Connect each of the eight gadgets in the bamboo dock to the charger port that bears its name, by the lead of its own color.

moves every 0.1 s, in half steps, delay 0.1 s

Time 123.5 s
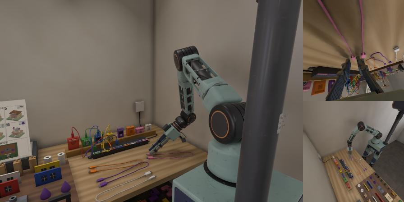C513 R504623474430571494508499400024e538497436

R501508498
hold
hold
hold
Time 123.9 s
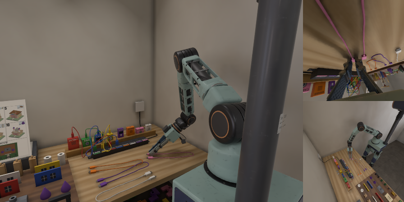C513 R504624474430571494508500400012e538498437

hold
hold
R499484504506494496500
R497464512516486491500
R494444526527474485500
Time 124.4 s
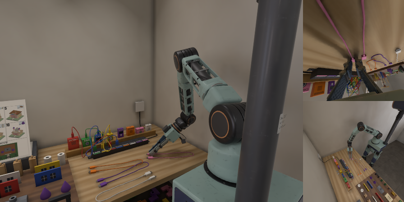C513 R503622475431572495511503401012e537494435

R491436538535464482500
R488432551541458478500
R486432557546456475500
R486434561549454474500
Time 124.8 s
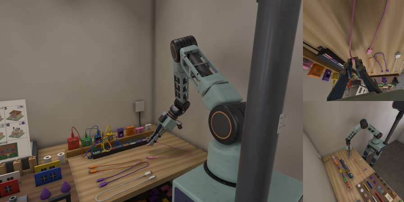C513 R502608484443582499539526412012e531484425

R486440563550454477500
R487444566550452477500
R484448567549452474500
R481454568549454474500e477490476
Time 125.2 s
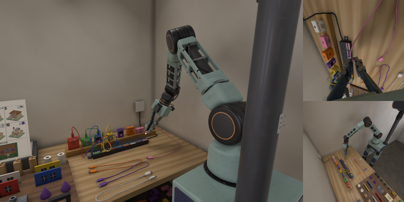C513 R499597496456589511569542441012e528479420

R481462570551454475500e481494482
R481472570550454477500
R477482568550454477500
R475498568550454477500
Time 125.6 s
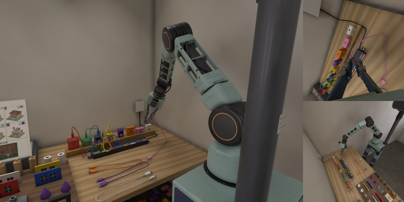C513 R495588511465589530590540485012e525478416

R472514564548454476500
R471528557548456478500
R472538549545458479500
R479544537540464481500
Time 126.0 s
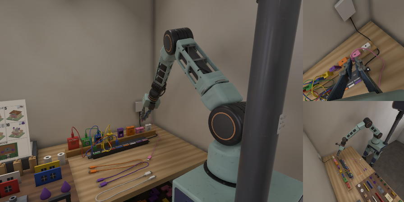C513 R488592526466579551592517534012e531483424

R485542526531472487500
R491530518520482493500
R493520512510492497500
R496516505
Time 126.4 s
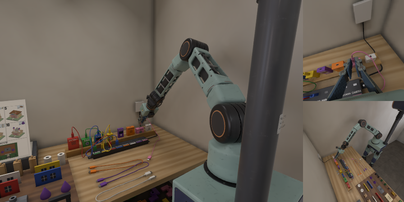C513 R485599531464572560586500552012e546491434

R496510500
R500504500499500502500
hold
hold
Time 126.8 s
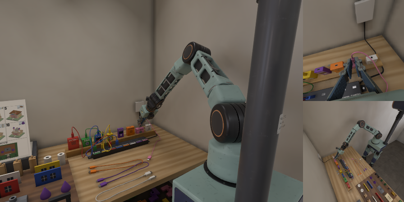C513 R484601532463571560585500553012e549493436

hold
hold
R501508498
R501516498
R500518500
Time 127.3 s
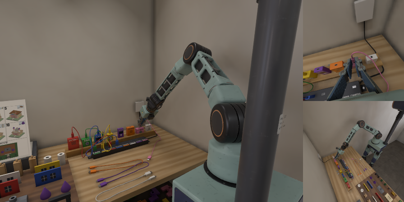C513 R484603532463571560585500553012e550495437

R502516501
R500516500
R503522499
R503530497
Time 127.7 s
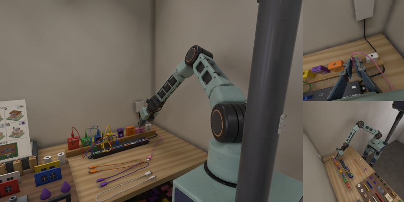C513 R484605532462570561585500553012e552497439

R504536495
R503532497
hold
hold
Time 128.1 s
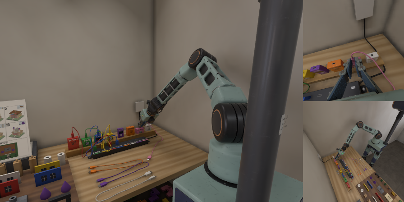C513 R484606532462569562585500553012e556500441

R501514498
R497502501494500498516
R497498501
hold
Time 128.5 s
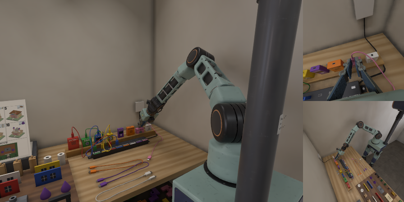C513 R484606532462570560585500553016e553499440

hold
hold
hold
R506488490
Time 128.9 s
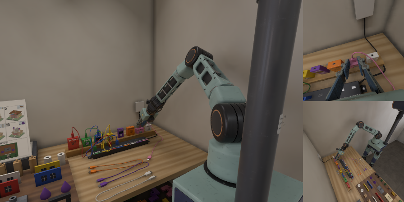C513 R484606532462571560585500553028e552498439

R513476477499500497500
R518472471493502497500e478450470
R514478471486506497500
R510476476484508498500
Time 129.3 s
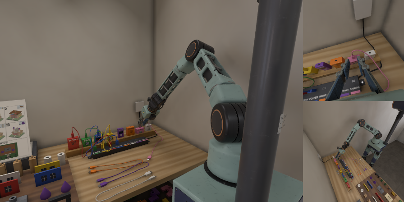C513 R487601527464573558585501552028e551491435

R509470478484508498500
R511466472480512496500
R514470460472516495500
R514470454468518494500e423490445
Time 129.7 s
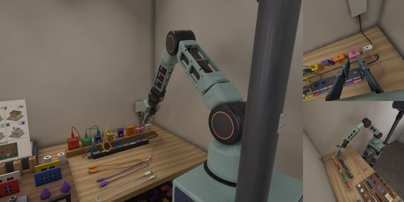C513 R490594520470583547590508543028e523481419

R520476445461520491500e447498461
R524482430452524490500e455506473
R526490420447528487500
R527500416444530488500
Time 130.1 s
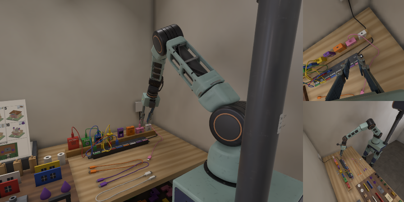C513 R494589506482596522596513524028e514481413

R526510418444528488500
R526518418444528488500
R526528420444528488500
R526540424444528490500
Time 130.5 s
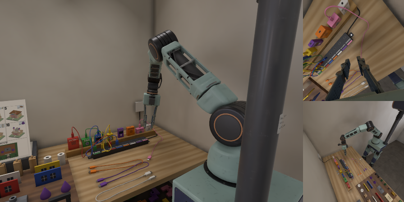C513 R499592489490599486599510498028e512488417

R522548434447526492500
R516550450457522494500
R509544467470514494500
R504534484482508497500
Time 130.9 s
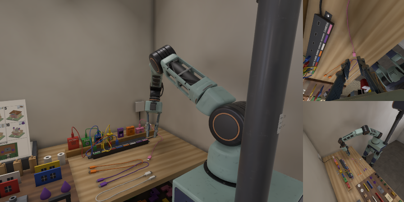C513 R503601478490590458598501480028e513500427

R501522492490504498500
R501512496
R500506500
hold
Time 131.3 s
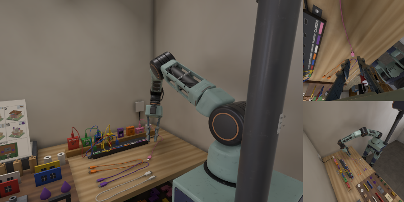C513 R503605476490588454598499478028e514504430

hold
hold
R497514490492504503500e499518508
R493530480483506506500
R493544475475508507500
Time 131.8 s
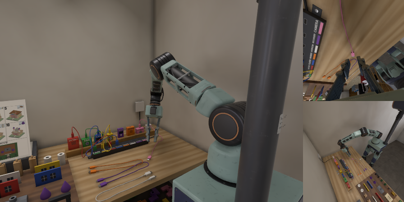C513 R503606476489587453597500477028e513505430

R493548475473508509500
R496548479474508507500
R496546483476508506500
R496542488485506505500
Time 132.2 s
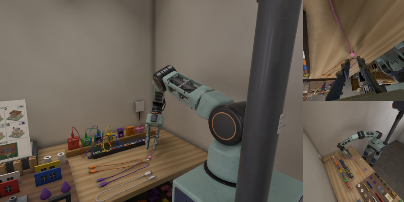C513 R501617470481574436596499471028e519523439

R497538490
R498528495
R499516497500500500500
R500506500
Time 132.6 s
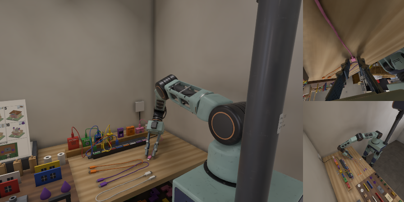C513 R501624469479571433595499469028e520528441

hold
hold
R500504500500500500490
R500504500500500500490
R500504500500500500490
